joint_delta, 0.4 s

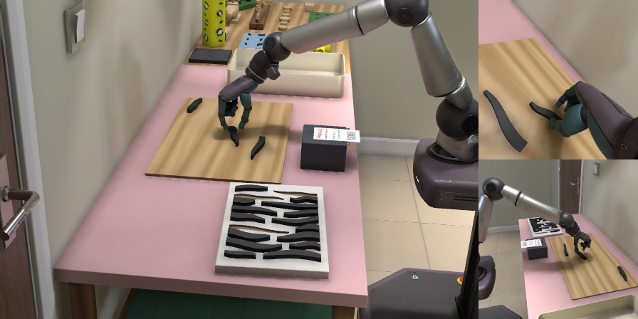R joints -23 32 -36 88 52 38 -53, 645 24 47, 0 0 -100, 96 26 0, 14, tips 15 26 124, 15 68 126, 6 43 74, -10 41 66, -21 39 60. Torso joints 468. Base. Camera 428 1778 774, 10 -90 -42, -99 -12 2

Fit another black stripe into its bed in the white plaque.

R503504504506510492489499t500500500i499500499m500500500r500500499l500500500
